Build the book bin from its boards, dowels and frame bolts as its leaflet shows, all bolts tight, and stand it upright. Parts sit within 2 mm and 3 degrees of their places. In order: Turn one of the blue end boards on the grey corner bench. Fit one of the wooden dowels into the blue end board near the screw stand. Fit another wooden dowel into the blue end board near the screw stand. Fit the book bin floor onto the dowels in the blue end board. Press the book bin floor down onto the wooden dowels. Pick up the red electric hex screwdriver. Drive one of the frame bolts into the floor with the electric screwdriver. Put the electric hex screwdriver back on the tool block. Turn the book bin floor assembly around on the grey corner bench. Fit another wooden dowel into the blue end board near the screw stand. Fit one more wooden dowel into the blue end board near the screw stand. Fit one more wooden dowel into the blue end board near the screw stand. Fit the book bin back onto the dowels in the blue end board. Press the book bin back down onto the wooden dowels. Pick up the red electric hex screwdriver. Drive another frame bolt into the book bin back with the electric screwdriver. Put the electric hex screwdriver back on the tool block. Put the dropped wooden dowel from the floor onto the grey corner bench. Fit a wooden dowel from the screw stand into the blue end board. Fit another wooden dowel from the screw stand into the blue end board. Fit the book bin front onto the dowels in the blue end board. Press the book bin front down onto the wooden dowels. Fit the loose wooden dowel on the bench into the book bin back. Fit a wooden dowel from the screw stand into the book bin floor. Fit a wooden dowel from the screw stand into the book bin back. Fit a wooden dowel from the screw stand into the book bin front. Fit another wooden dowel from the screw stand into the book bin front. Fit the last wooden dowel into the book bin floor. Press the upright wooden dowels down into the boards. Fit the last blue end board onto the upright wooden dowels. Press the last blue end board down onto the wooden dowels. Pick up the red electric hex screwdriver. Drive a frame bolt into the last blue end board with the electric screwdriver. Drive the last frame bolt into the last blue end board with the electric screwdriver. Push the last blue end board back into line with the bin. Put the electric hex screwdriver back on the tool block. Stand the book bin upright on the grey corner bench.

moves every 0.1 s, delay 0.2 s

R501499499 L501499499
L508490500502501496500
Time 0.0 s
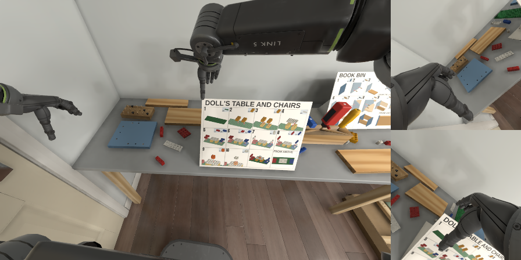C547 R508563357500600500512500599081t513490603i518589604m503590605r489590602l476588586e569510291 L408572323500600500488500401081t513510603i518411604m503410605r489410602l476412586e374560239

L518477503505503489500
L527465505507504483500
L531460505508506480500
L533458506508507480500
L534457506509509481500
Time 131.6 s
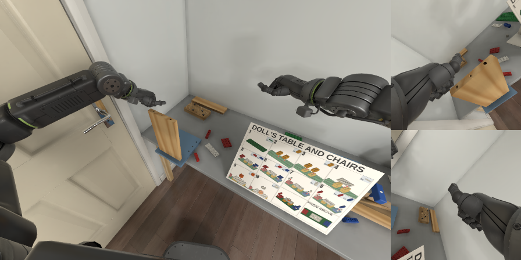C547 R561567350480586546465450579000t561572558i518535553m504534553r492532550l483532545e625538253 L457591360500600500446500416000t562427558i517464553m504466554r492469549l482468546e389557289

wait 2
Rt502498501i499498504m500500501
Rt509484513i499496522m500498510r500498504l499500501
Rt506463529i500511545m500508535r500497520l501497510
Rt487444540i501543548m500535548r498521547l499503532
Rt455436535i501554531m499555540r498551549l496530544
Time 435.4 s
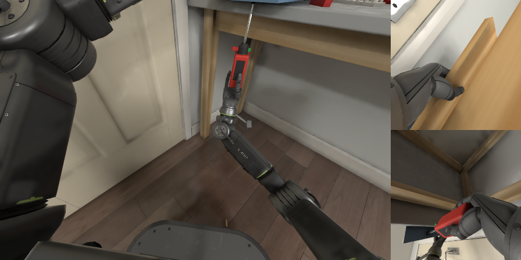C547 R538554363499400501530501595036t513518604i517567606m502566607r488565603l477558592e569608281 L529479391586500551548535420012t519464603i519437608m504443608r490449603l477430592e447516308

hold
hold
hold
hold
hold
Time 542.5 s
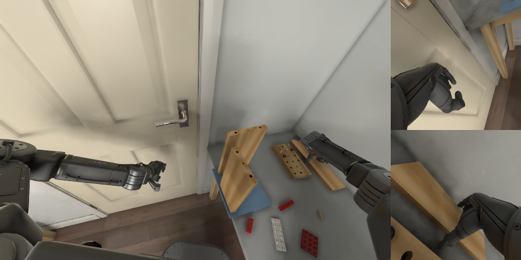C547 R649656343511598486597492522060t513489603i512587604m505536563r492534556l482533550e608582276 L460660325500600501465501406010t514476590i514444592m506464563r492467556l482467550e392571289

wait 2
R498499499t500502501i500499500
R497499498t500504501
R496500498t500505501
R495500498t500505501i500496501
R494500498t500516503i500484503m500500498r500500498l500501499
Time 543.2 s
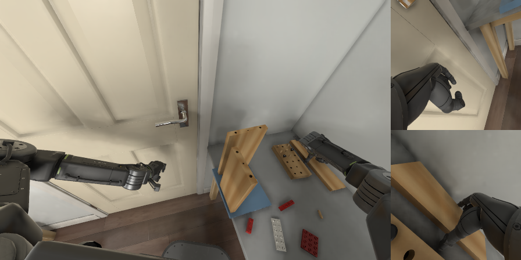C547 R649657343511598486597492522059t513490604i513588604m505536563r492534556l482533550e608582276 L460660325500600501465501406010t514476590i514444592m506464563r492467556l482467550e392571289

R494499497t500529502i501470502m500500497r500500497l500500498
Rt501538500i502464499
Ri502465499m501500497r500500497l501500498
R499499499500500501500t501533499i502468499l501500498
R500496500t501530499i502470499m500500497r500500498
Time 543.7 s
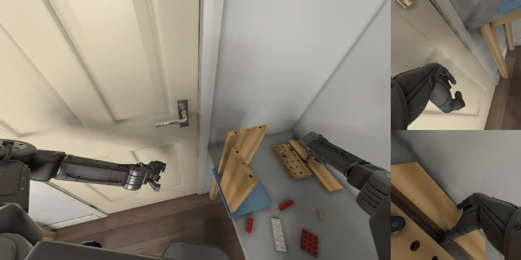C547 R647656343512598486597491522045t513499606i513578607m505536560r492534553l482533548e609582275 L460660325500600501465501406010t514476590i514444592m506464563r492467556l482467550e392571290

R500491500t500527500i501473500r500500498l500500498
R500485499t501526500i501475500m500500497r500500498l500500498
R499480499t501525501i501479500r500500498
R500480498i501487499m500500498r500501498l500501498
R500486499t500507499i500501499m500501498
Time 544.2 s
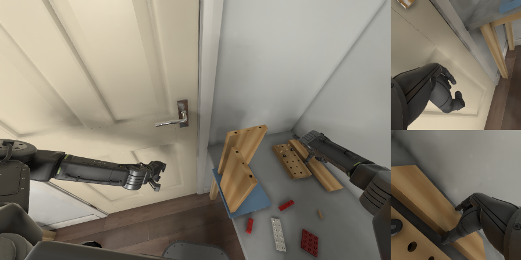C547 R647655343512598486597492522044t512499606i513575607m505536557r492533551l483533546e610580274 L460660325500600501465501406010t514476590i514444592m506464563r492467556l482467550e392571290

Rt500498500i500507500
R499496499t499473498i499532498m500500508r500500507l500499506
Rt499480499i499526499
Rt500493499i499513499m500500505r500500503l500500503
R500500498t500507500i500496500m500500498e500496503
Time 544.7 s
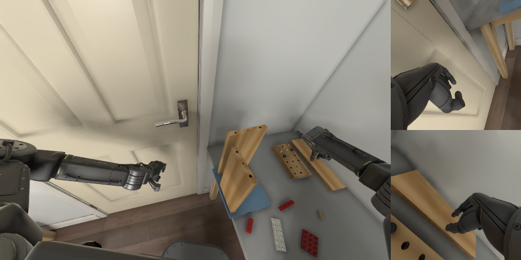C547 R647649343511598486597492522018t513517607i514558608m505537555r492534549l482533544e613578272 L460660325500600501465501406010t514476590i514444592m506464563r492467556l482467550e392571290

R502501494t500503501i500499500m500500498e502497499
R505501490t500489499i500513498m500500501r500500501l500500501
R507502487t500480497i500522496m500500503l500499502
R508502487i500519496m500500503
R506502489r500500502l500500501
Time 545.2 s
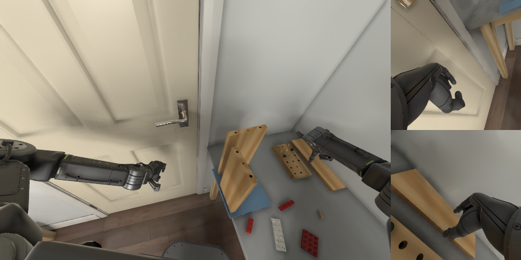C547 R647649341511598486597492522034t513507606i513570608m505537559r492534553l482533548e614577271 L460660325500600501465501406010t514476590i514444592m506464563r492467556l482467550e392571289

R505502491t500496499
R503506494
R502510497
R501513498
R500513499
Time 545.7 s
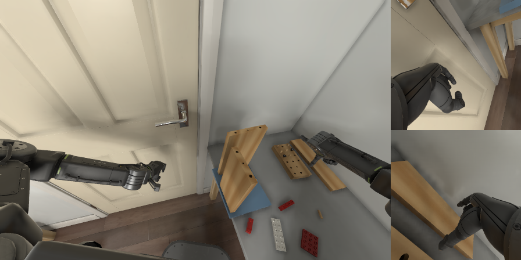C547 R650650337511598486597492522060t513490603i513588604m505536562r492534555l482533550e616577268 L460660325500600501465501406010t514476590i514444592m506464563r492467556l482467550e392571290

R499512499
R499510499
R499506499
hold
hold
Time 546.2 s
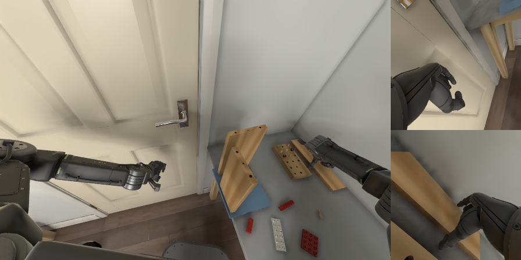C547 R650656337511598486597492522060t513490603i513589604m505536562r492534556l482533550e614580270 L460660325500600501465501406010t514476590i514444592m506464563r492467556l482467550e392571290

hold
R498499499
R497499499i499500500
R495499498
R493499498
R493499497
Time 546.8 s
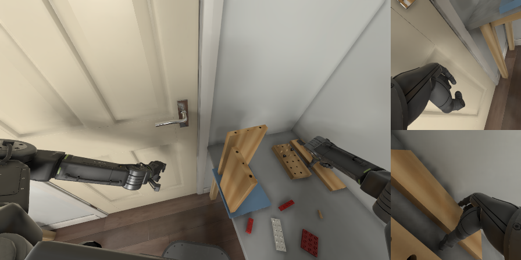C547 R650657337511598486597492522061t513490603i513589604m505536562r492534556l482533550e613580270 L460660325500600501465501406010t514476590i514444592m506464563r492467556l482467550e392571290

R493499497
R495499498
hold
Ri501499501
hold
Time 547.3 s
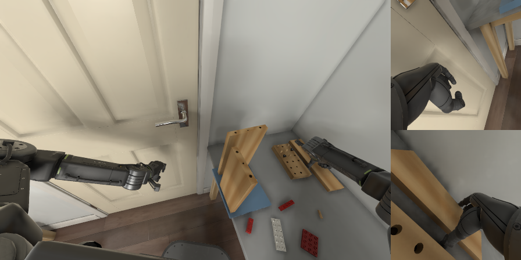C547 R648657336511598486597492522061t513490603i512590603m505536562r492534556l482533550e614580269 L460660325500600501465501406010t514476590i514444592m506464563r492467556l482467550e392571290

hold
R500497499
R501495499
R501489499i500498501
R501484501i500499500
R499479507500501502500i499500500
R496478514499502503500i500501500
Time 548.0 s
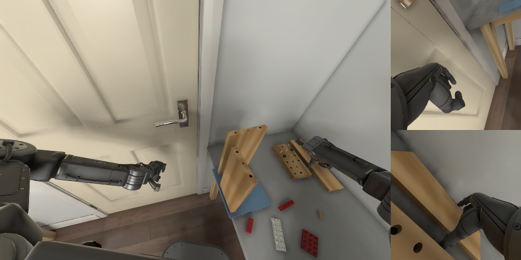C547 R648656336511598486597492522060t513490603i513589604m505536562r492534556l482533550e615580269 L460660325500600501465501406010t514476590i514444592m506464563r492467556l482467550e392571290

R495483518499503504500
R495490519499504504500
R496496513
R498498506500501502500
hold
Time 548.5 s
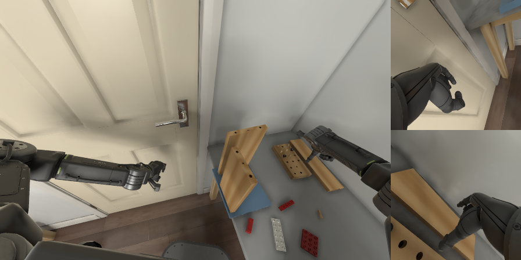C547 R647648341507599485598496520060t513490603i513588604m505536562r492534556l482533550e612577273 L460660325500600501465501406010t514476590i514444592m506464563r492467556l482467550e392571290

hold
hold
R499499499
Rm500500504
Ri502501500m499501517r499499511l501498505
Ri504501500m498519535r498506532l501500522
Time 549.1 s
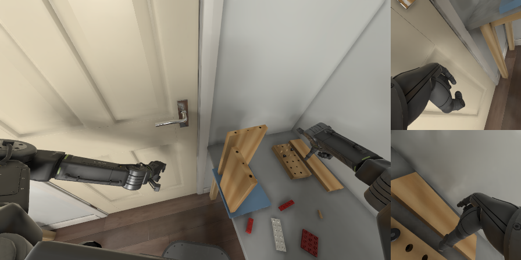C547 R646648344504599485598499518060t513490603i513588604m505536562r492534556l482533550e611578275 L460660325500600501465501406010t514476590i514444592m506464563r492467556l482467550e392571290

Ri504501500m498546538r497537545l497521539
Rm499546526r497552536l493550533
Rm500535509r499545516l493553515
Rm500517500r501524502l495537497
Rr501512498l500513495
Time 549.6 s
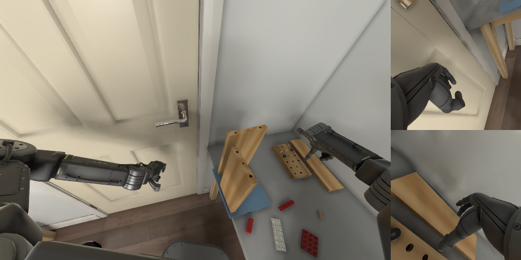C547 R646648344504599485598499518078t513490603i517589604m503573605r489562602l479550589e611578275 L460660325500600501465501406010t514476590i514444592m506464563r492467556l482467550e392571289

R500500499l501505497
R501504499
R503509499
R502513499
R501514499
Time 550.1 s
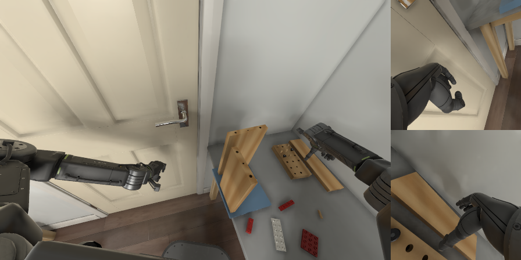C547 R646649344504599485598499518081t513490603i517589604m503589605r490590602l476587586e610578275 L460660325500600501465501406010t514476590i514444592m506464563r492467556l482467550e392571290

R500514498
R500513499
R500511499
R499510499
hold
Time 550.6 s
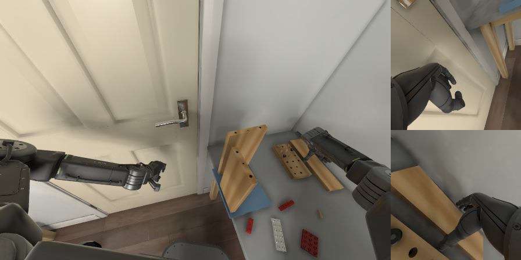C547 R647655344504599485598499518081t513490603i517589604m503589605r490590602l477588586e607581277 L460660325500600501465501406010t514476590i514444592m506464563r492467556l482467550e392571289

hold
hold
hold
R500500499t500504501m500495500r500495500l500497502
R501500500
Rt500507501m500495500
